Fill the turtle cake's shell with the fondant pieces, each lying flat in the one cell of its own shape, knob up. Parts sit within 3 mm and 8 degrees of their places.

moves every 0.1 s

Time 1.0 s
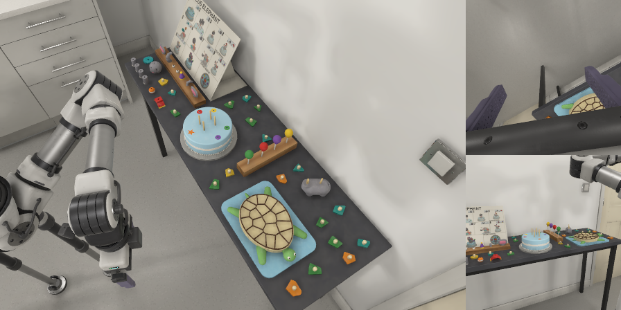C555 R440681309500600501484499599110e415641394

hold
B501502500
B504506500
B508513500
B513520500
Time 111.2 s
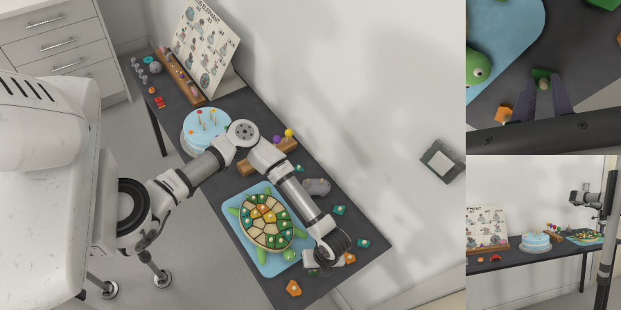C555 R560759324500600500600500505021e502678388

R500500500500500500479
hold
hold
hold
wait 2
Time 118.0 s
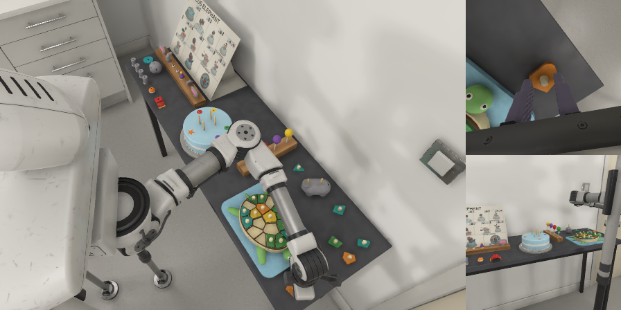C555 R543757310500600500505500400029e503678387

R500506499
R500502500
hold
R500500501500500500479
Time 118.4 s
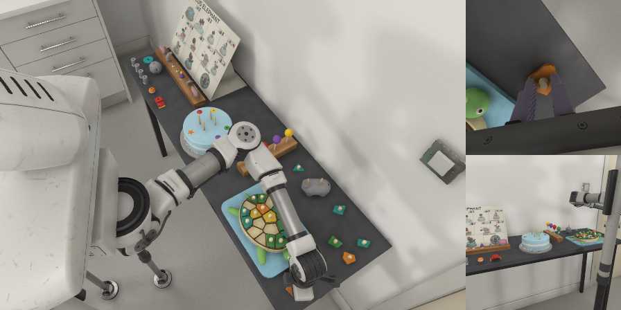C555 R543759310500600500505500400021e503679387

hold
hold
R500500500
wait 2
R500495500
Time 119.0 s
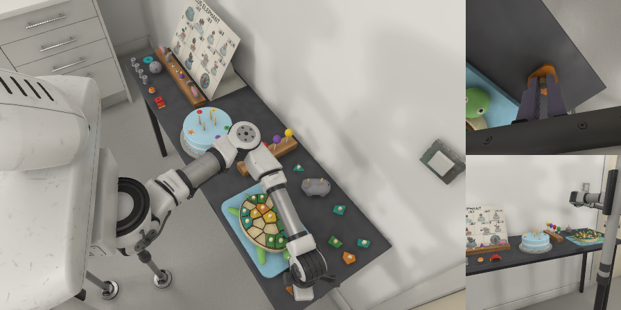C555 R543759310500600500505500400010e503679387

R500489501500502500500
R498483506500512500500
R496480512500525500500
R493477520500536500500
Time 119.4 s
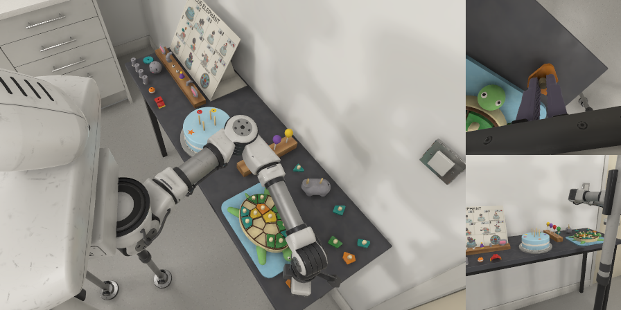C555 R542752313500600500482500402010e501675389

R492476526500542500500
R490477530500545499500
R489480533500546500500e469490523
R488484536500547500500e465493524
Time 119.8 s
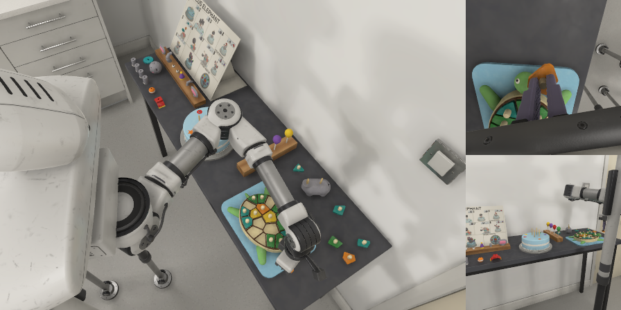C555 R538743325500600500428500431010e490668398

R487489539500547500500
R487493539500547500500
R487498539500547500500
R488503536500547500500
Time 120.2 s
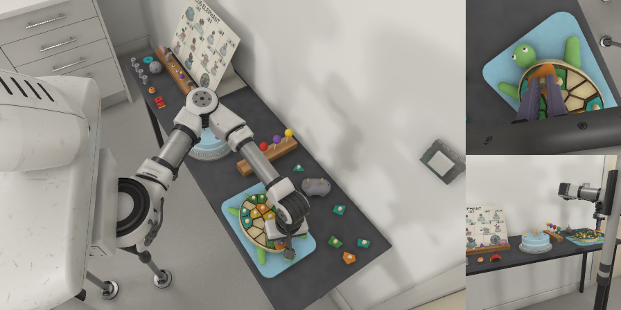C555 R533741341500600500401500489010e475666406

R489507534500546500500
R491510528501544500500
R492512523501540500500
R495512516500531500500
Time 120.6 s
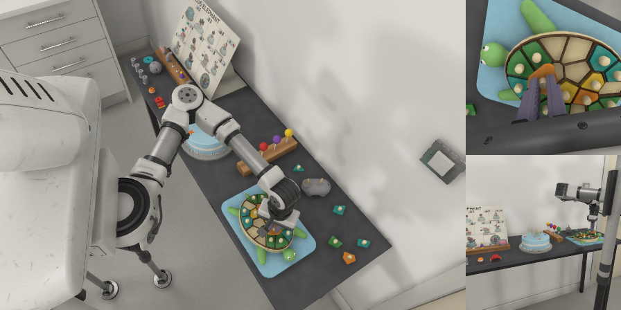C555 R529745352500600500411500546010e464667411

R497510511500521500500
R499505505500511500500
hold
hold
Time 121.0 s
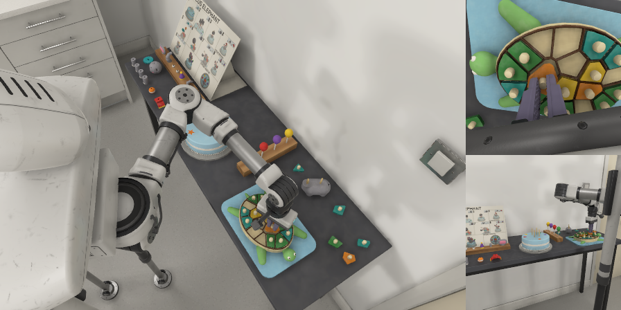C555 R528747354499600500419500558010e462668411

hold
R499503500
R498505500
R498507500500501499500
R499508501
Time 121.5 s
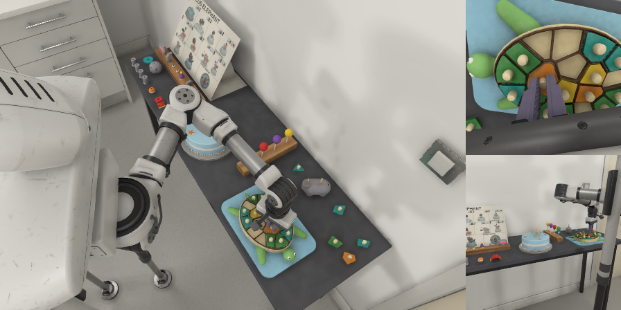C555 R528748354500600500419500558010e462669411

R500507500500500500500
R500505500500500500510
R500503500500500500509
hold
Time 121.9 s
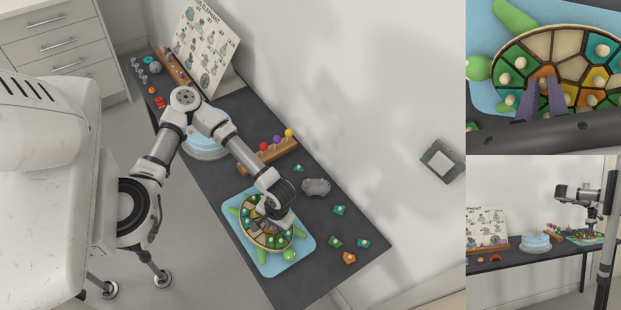C555 R528751354500600500419500559020e462670412

hold
hold
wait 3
R500492500
R502484499500499500500
